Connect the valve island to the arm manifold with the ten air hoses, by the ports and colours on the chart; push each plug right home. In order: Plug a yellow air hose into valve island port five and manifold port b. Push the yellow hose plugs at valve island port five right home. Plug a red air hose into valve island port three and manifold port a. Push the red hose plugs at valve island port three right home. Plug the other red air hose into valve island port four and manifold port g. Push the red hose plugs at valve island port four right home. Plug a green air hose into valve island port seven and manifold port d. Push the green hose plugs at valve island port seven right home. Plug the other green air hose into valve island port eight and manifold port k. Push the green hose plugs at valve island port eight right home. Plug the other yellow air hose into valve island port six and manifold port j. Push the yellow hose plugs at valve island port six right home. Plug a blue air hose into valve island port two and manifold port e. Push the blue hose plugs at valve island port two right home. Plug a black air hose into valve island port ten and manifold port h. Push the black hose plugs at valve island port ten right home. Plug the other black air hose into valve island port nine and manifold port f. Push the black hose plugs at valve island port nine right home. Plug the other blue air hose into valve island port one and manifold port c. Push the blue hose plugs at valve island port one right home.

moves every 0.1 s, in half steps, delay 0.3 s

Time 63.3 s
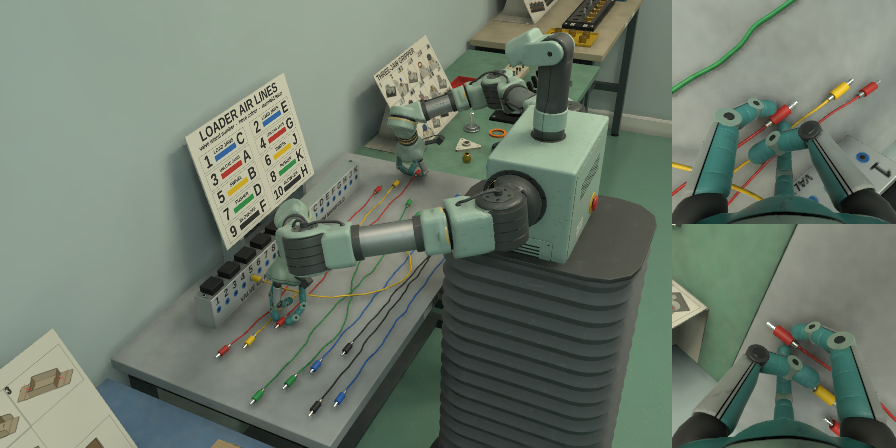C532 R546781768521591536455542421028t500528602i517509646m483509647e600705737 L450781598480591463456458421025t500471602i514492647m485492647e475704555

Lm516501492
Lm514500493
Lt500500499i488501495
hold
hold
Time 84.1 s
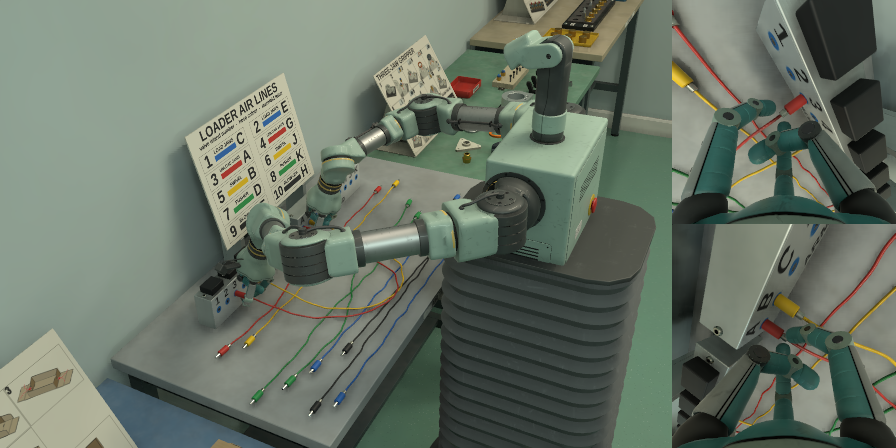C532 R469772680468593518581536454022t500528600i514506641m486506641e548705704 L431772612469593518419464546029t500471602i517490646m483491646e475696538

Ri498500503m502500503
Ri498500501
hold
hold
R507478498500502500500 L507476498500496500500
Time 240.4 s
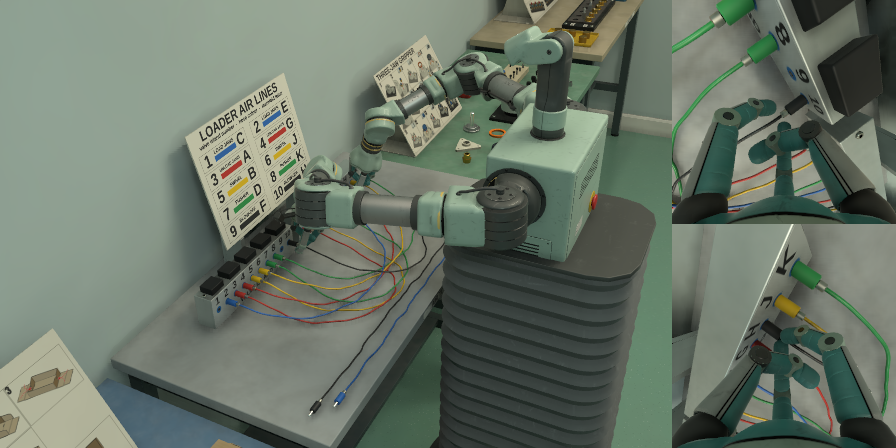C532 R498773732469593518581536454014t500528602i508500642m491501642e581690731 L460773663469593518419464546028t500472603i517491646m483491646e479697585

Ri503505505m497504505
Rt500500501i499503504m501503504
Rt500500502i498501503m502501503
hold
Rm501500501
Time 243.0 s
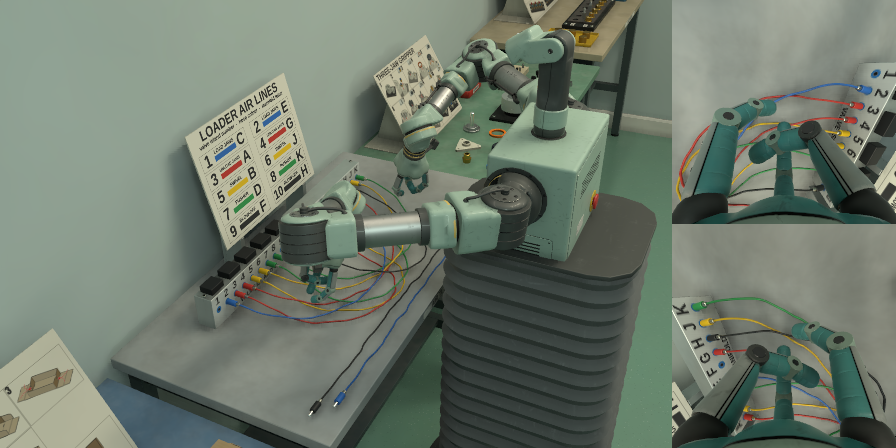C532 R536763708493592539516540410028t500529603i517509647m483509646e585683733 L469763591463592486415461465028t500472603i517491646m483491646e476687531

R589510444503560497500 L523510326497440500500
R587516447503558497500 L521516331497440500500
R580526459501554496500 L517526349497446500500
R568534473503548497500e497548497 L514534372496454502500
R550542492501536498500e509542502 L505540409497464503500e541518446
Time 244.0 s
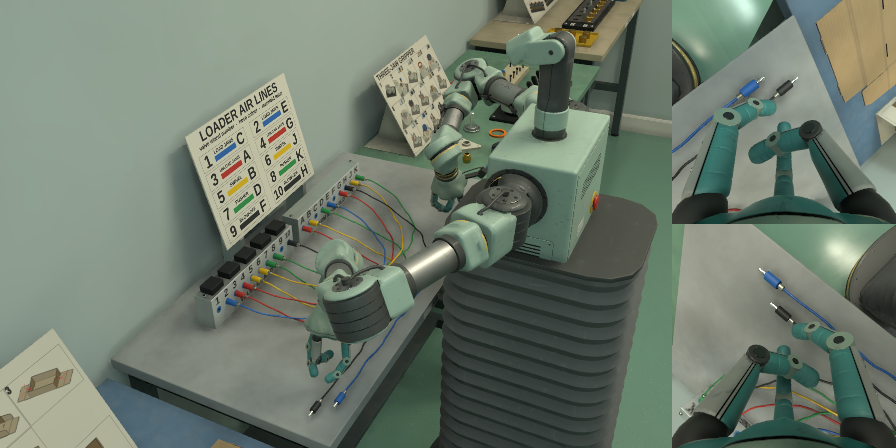C532 R564771694520590538459543420028t500528603i517509647m483509646e582696732 L474771536479591464455458421028t500472603i517491646m483491646e496692493

R504500501
hold
hold
hold
hold
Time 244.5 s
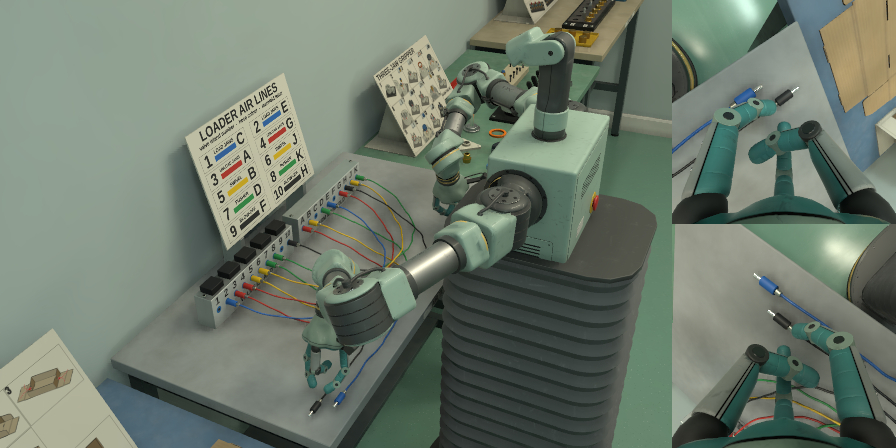C532 R565774695520591537456542421028t500529603i517509647m483509646e583697732 L474774535480591463457458420028t500472603i517491646m483491646e497693493

hold
R503500503 L503496503
L503496505
hold
hold
hold
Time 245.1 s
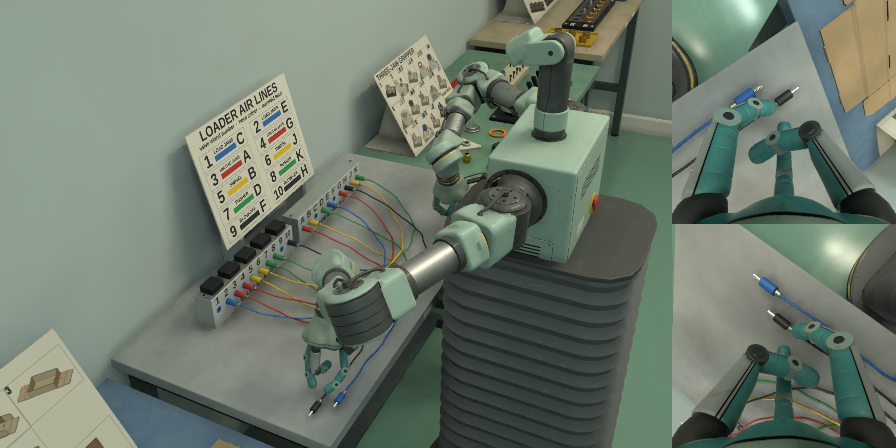C532 R565774695520591537456542421028t500529603i517509647m483509646e584697732 L474774535480591463457458420028t500472603i517491646m483491646e497693493

hold
R510506513 L495506483500502500500
R515516523500502500500 L490516471500506500500
R517528527 L489530466
R514536521 L491536472
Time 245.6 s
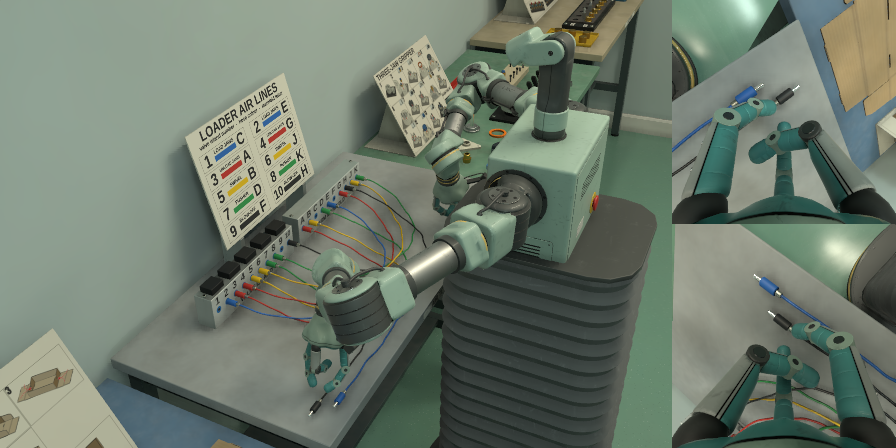C532 R565774696520591537456542421028t500529603i517509647m483509646e584697732 L474774535480591463457458420028t500472603i517491646m483491646e496693493

R508534512 L497536485
R505528507 L498528493
L500518497
hold
R503502500
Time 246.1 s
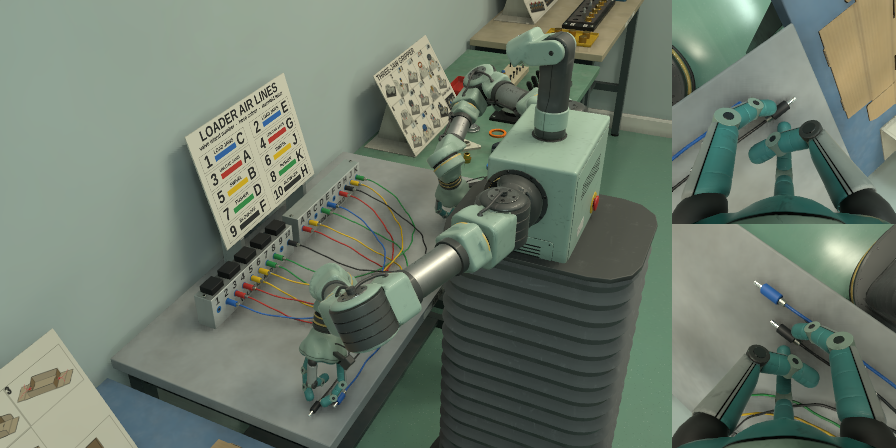C532 R567780699521590537456543421028t500529603i517509647m483509646e588701734 L472780531479591463455458421028t500472603i517491646m483491646e498695491

hold
hold
Lm501499501
Li494503501
Li487507493m502500501
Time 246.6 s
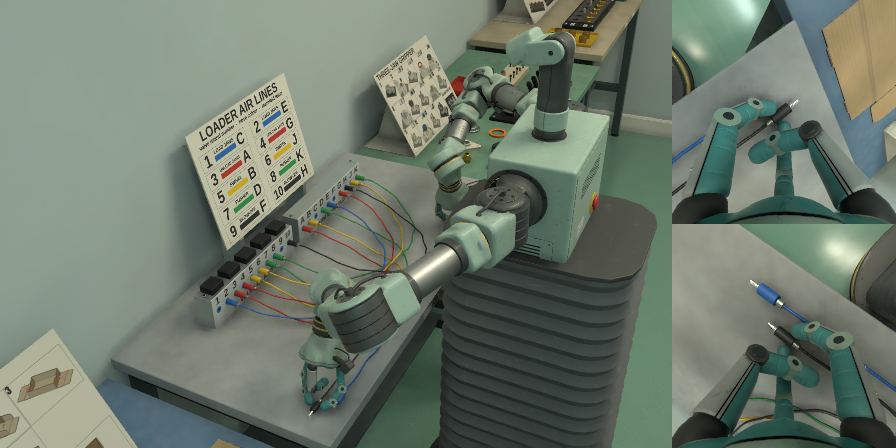C532 R567781699521590537456543421028t500528603i517509647m483509646e588702734 L472781530479591463455458421028t500472603i517491646m483491646e498695491

Ri499501500 Li487507493m513507494
L503498500i487507492m513507493
Ri499502500 Li487506492
Ri499502500 Li486503491
Li486501492m510502495
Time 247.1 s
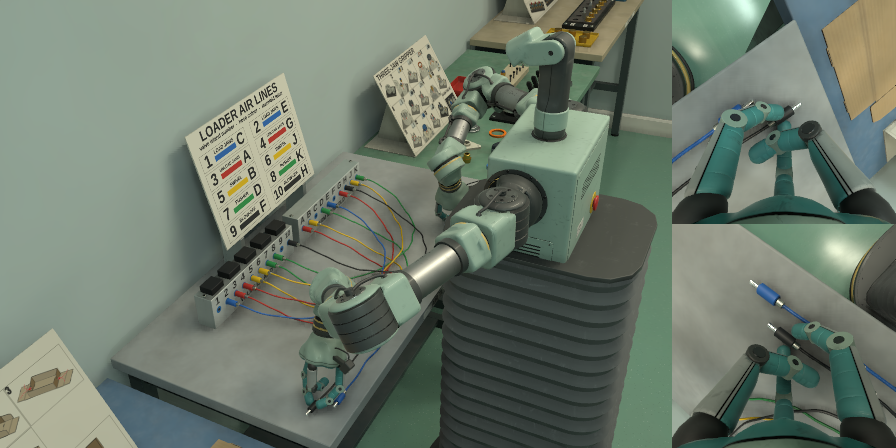C532 R567781699521591537456543421028t500529603i517509647m483509646e588702734 L472781530479591463455458421019t500472603i510498643m486494646e498695491

Lt500500497
Ri501501500 Lt500501497
Ri502500500
Ri502499500
hold
Ri500499500
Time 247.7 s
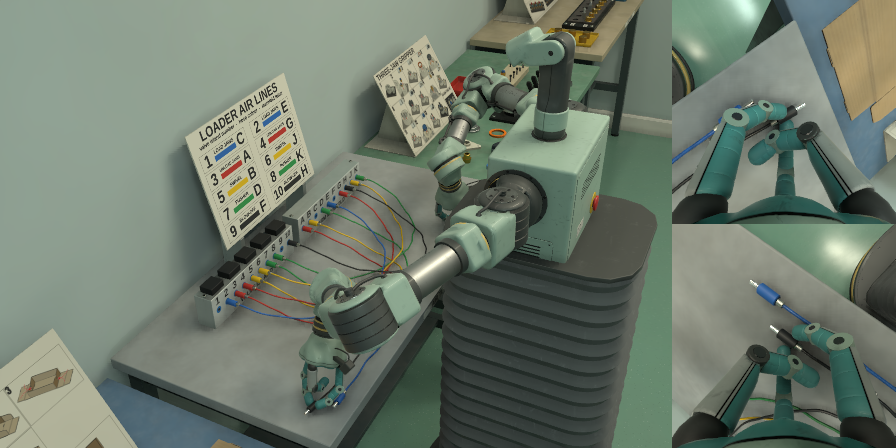C532 R567781699521591537456543421028t500529603i516510646m483509646e588702734 L472781530479591463455458421018t500472600i509500642m486496645e498695491

hold
Ri499500500
Ri493497501m506497501
Ri487493493m513493493
Ri487493493m513493493
Ri487493493m513493493
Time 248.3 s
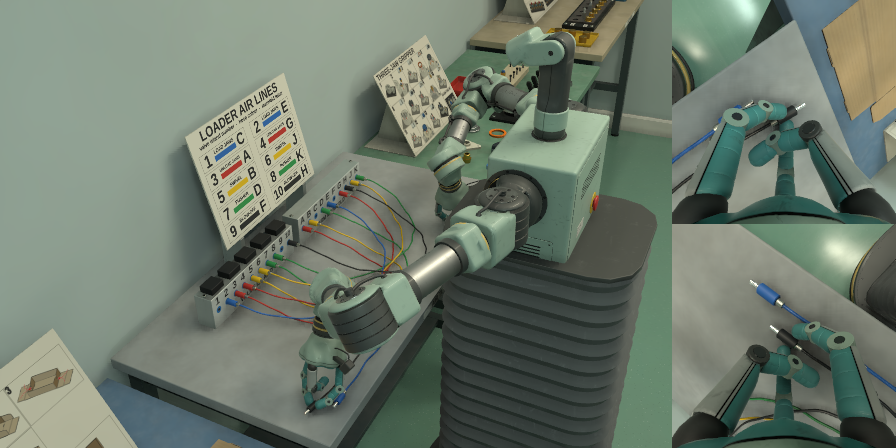C532 R567781699521590537456543421027t500529603i516509647m484509647e588702734 L472781530479591463455458421018t500473600i509500642m486496645e498695491

Ri486496492m515496492
Ri484498492m516499492
hold
Rt500500499i485499492
hold
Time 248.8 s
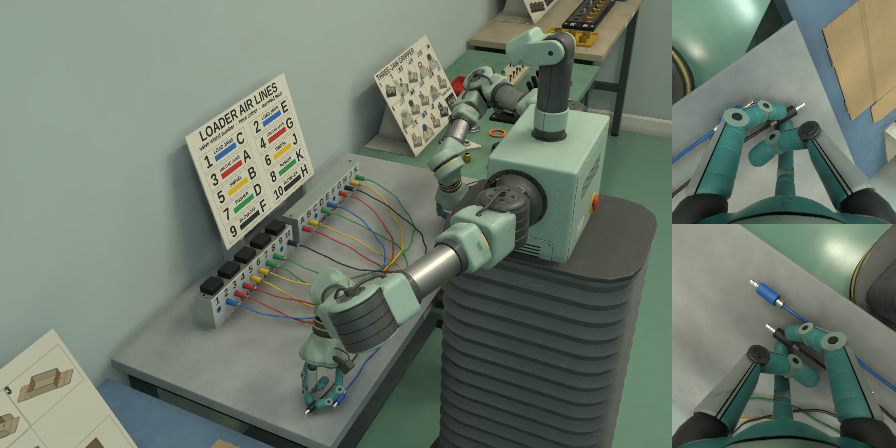C532 R567781699521591537456543421019t500528603i512503644m488503644e588702734 L472781530479591463455458421018t500473600i508499642m485495645e498695491

hold
hold
hold
hold
R503476497 L506474502
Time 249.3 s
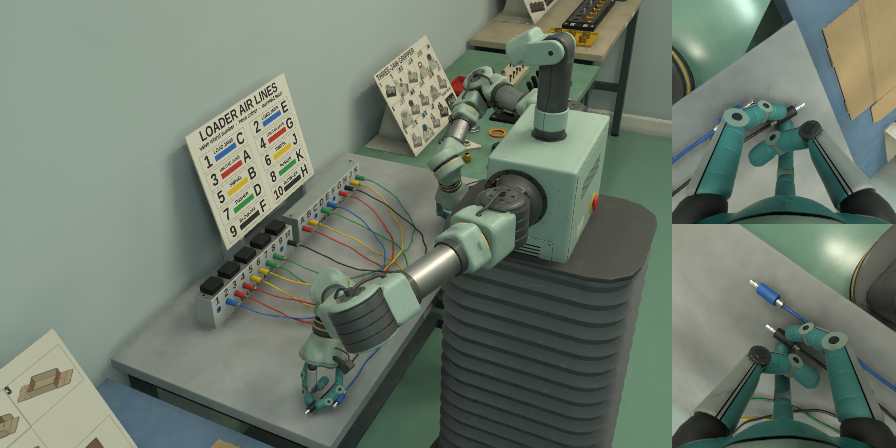C532 R567781699521591537456543421019t500528602i512504644m489503644e588702734 L472781530479591463455458421018t500473600i508499642m485495645e498695491

R501452496500496500500 L508450506500504500500
R484412497498486499500 L505410529500512500500
R465386502498474499500 L497382557500524500500
R437378511497460500500 L486374597500536500500e458450548
R417388520499448502500 L478384626500546500500
R403412524499440502500 L476408650500554500500
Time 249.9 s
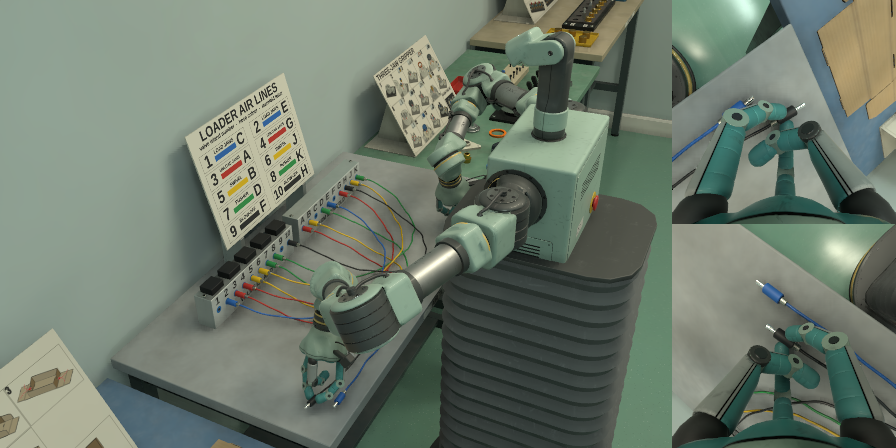C532 R566774699520591537458542420019t500529602i512504644m489503644e588695734 L472774532478591464453458423018t500473600i508499642m485495645e499693490

R399434526499434502500 L479432666498558499500
R400454525497430500500 L486454676498562499500
R401468523497428500500 L492468681501564498500
R403480522497428500500e495474493 L498480684501564498500
R402488519499428502500e494482495 L499488682501564498500e447484645
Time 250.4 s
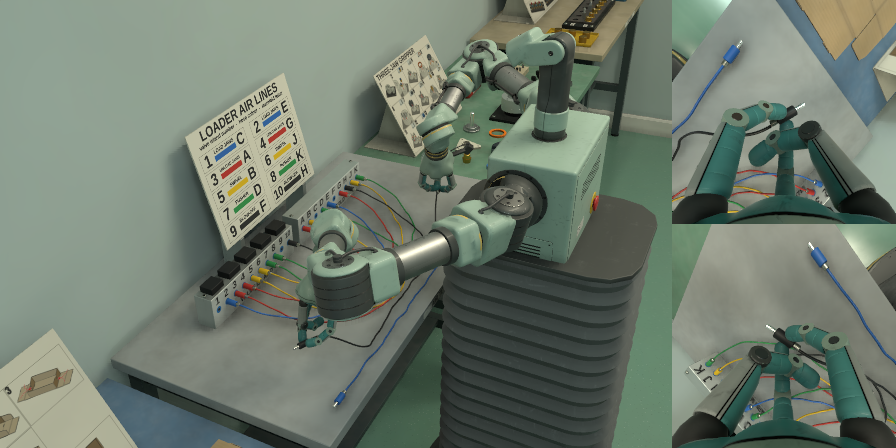C532 R550756703506591541488541410019t500528602i512504644m489503644e586679733 L467755557468591473431458441018t500473600i508499642m485495645e486684508

R404494517499428502500 L501494683501564498500e457488648
R404498517499428502500 L499500682501564498500
R404504517497428500500 L500504685501564498500
R402510519497428500500 L498510684501564498500
R401516520497432500500 L497518685501562498500
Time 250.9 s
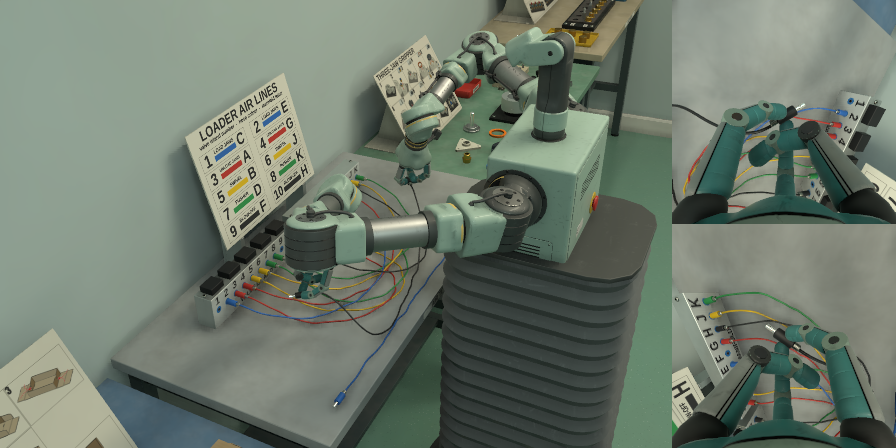C532 R530753706488592537531539413019t500529602i512504644m489503644e584676732 L466752592461591487413459474018t500473600i508499642m485495645e476680536

R400526519499434502500 L495528684501558498500
R398542521499440502500 L492544679501552498500
R398560521499448502500 L485562671501546498500
R407574523500458500500 L478574644503538500500
R420578523500468500500 L472580614503528500500
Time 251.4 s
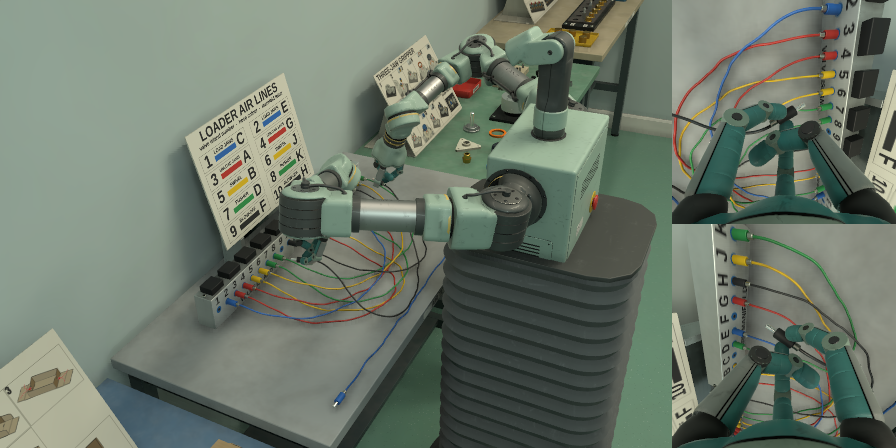C532 R511756710474593527566537435019t500528602i512504644m489503644e582680731 L465756627461592503409461510018t500473600i508499642m485495645e474684562

R436568522e455550479 L467570576502518501500
R448552520500488503500 L464554548502510501500
R465530515 L470532524
R477514510 L478516511
L486504504
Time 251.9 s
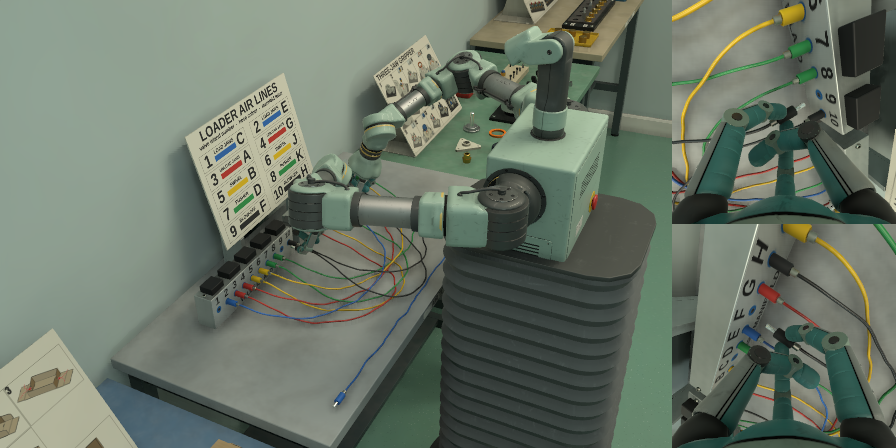C532 R495769714469593519579537451019t500529602i512504644m489503644e575688728 L461768651463592511412462529018t500473600i508499642m485495645e477694577

R494498501500500500500
hold
hold
hold
hold
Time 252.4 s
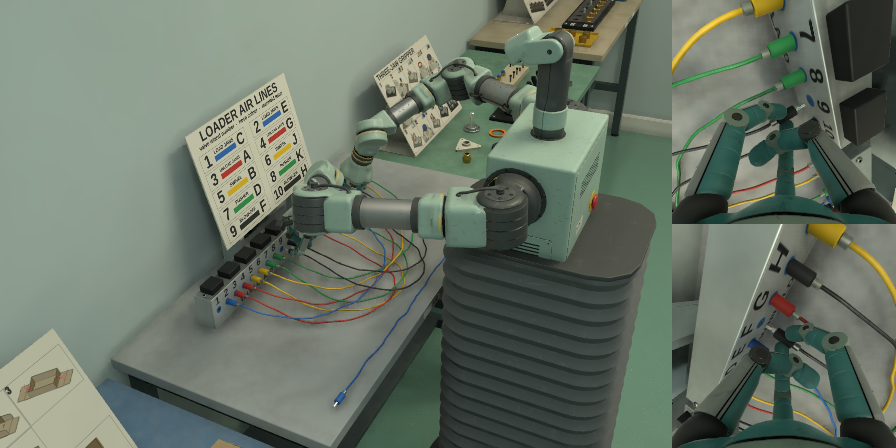C532 R490773717468593518580537453019t500528602i512504644m489503644e572691726 L457773655463592512413461531018t500473600i508499642m485495645e478697581

hold
hold
R501496496 L501498496
L501498493
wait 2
R503496497
hold
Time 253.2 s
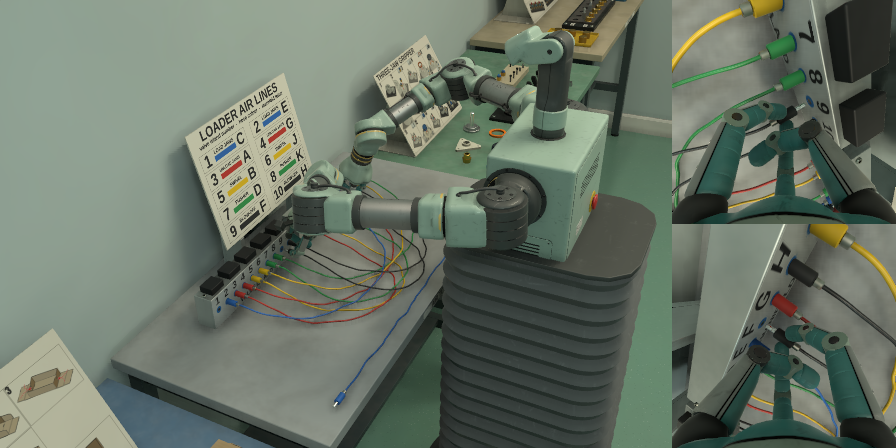C532 R490773716468593518580537453019t500528602i512504644m489503644e571691726 L457773655463592512413461531018t500473600i508499642m485495645e478698580

hold
R500498500t500500499 L499496502
R496498502 L495496506
R493498502t500500501 L494496508t500499501
R490498502 L491498508500502500500
R489498504 L488496506501506498500t500499502
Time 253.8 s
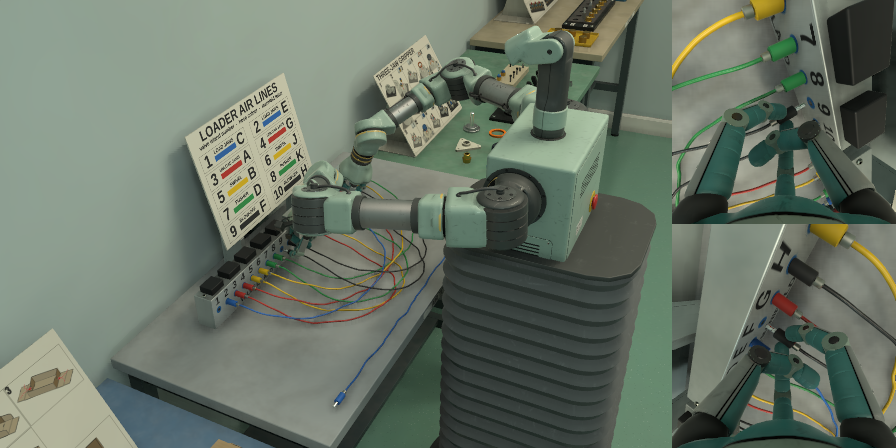C532 R490773716468593519580537453019t500529601i512504644m489503644e571691726 L456773655463592512413461530018t500473600i508499642m485495645e478698580

R489498504 L487496503501508498500
L489496501
R496496502
R497496500
hold
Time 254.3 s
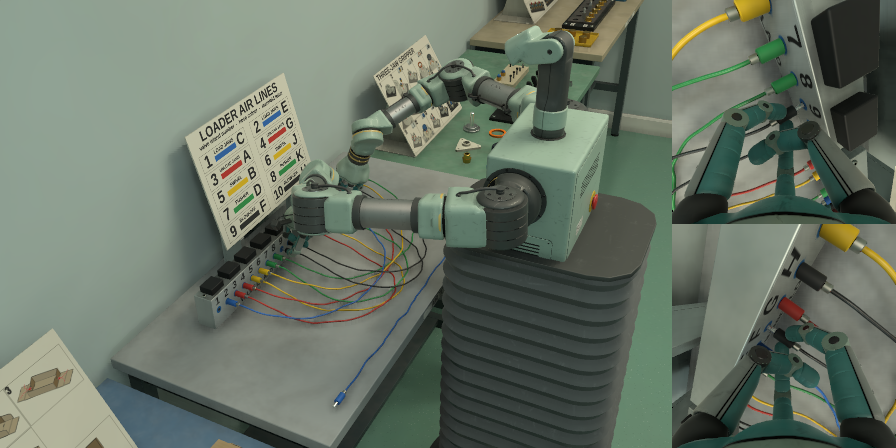C532 R488773717468593518580537453019t500528603i512504644m489504644e570692726 L454773656464592513414461533019t500472602i508499642m485495645e478698581

hold
hold
R496496502 L494496501500502500500
R491494505 L490494502500504500500
R488494506 L486494504
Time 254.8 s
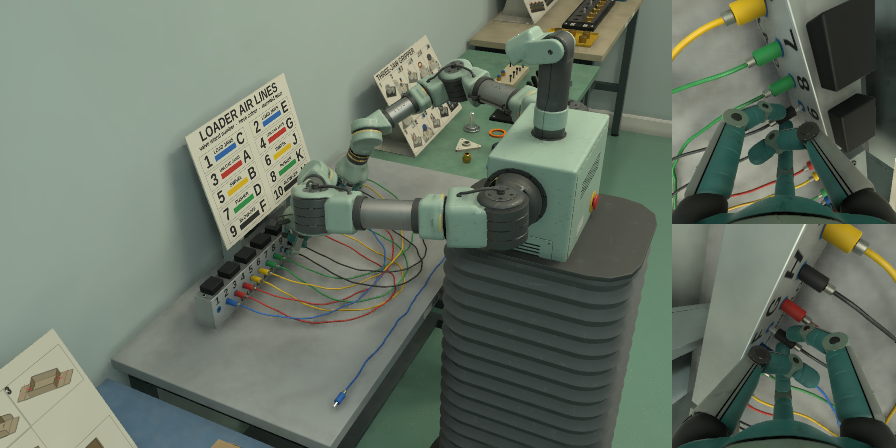C532 R487773718468593518580537453020t500529602i512505644m489505644e570692725 L454773656464592513414462534019t500471602i508498642m485494645e478698581

R487494507 L485494506
R489496504 L488494506
hold
R500498500 L500498500
R504500498 L505500497
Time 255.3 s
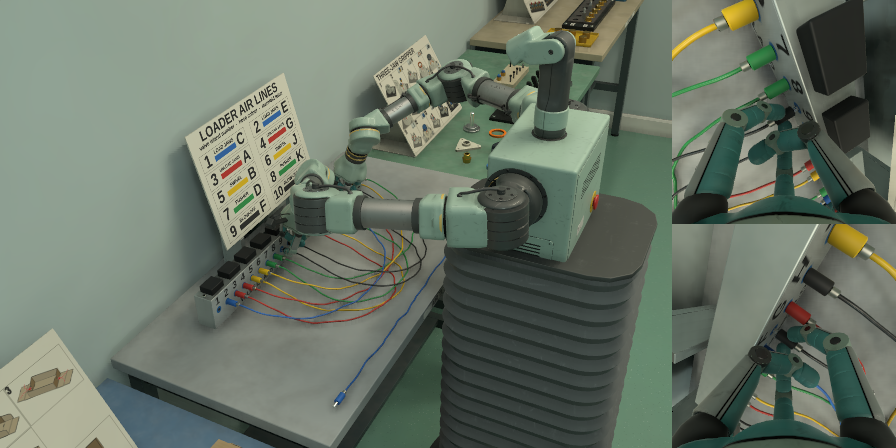C532 R486772718468593518580537453020t500528603i512507645m489506644e569692725 L452772657465593514414462535020t500472602i509497643m486492645e478698581

R505500497
hold
hold
R503498497501502498500
hold
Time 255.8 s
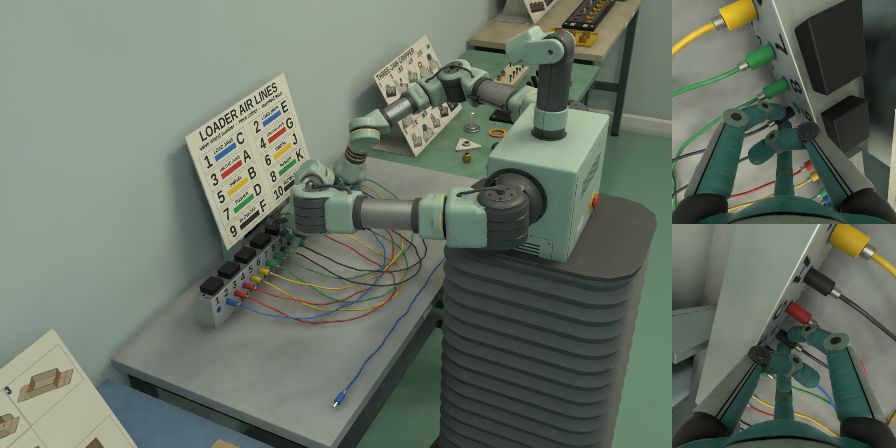C532 R486773718468593518580537453020t500529602i512506645m489506644e569692725 L452772657464592514414462535019t500471602i509499642m486493645e478698581

hold
hold
Li506496501m496498500
Lt500500499i508495499m493496500
Li508495499m491495500
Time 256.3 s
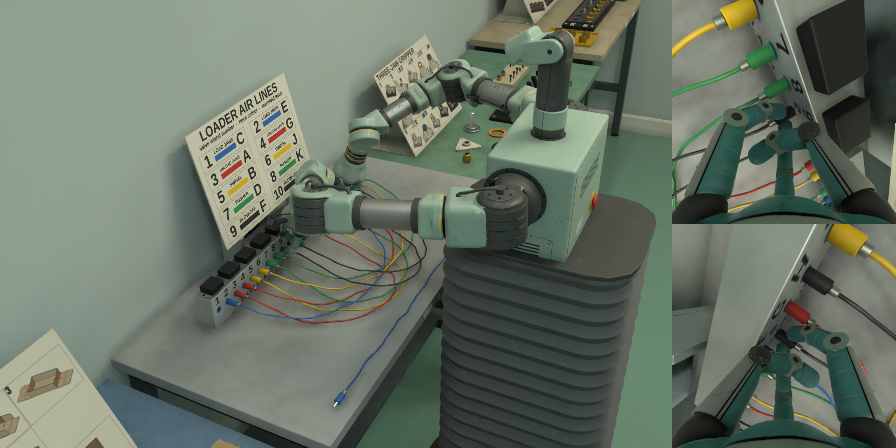C532 R486773718469593519580537453020t500528603i512506644m489505644e569692725 L453772657464592514414462535019t500471602i509499642m486494645e478698581

Li509495499m490494500
Li507496501
Li504498502m495496502
Lt500500501m498498504
Li501500502m505502502
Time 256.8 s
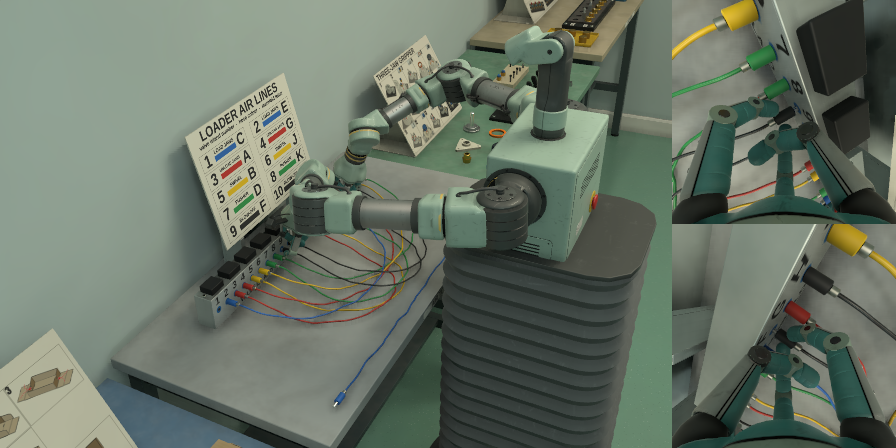C532 R486773718469593519580537453020t500529602i513505644m489505644e569692725 L452772657464592514414462535030t500471601i517494641m480490643e478698581

Lt500500501i501501502m509505501
Li500501502m509505501
Li500501501m506504500
Li499501500m500501499
Li500500498m494498498
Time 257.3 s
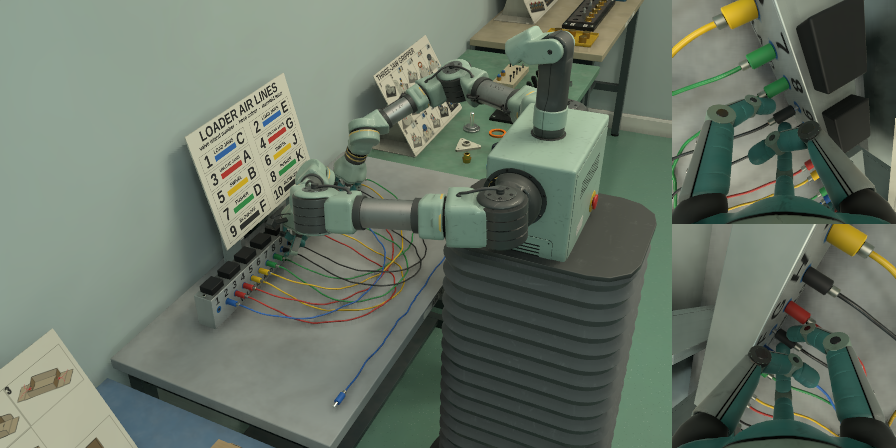C532 R486773718469593519580537453020t500528603i512505644m489505644e569692725 L453772657464592514415462535029t500471602i520493644m484492646e478698581

Li500499497m491496499
Rt500500499i503503499m497503499 Lm492496498
Ri508505499m492505499 Li501499500m494496499
Rt500499500i508505498m492505498 Lm496496500
Rt500500501i509505498m491505498 Lm499497502
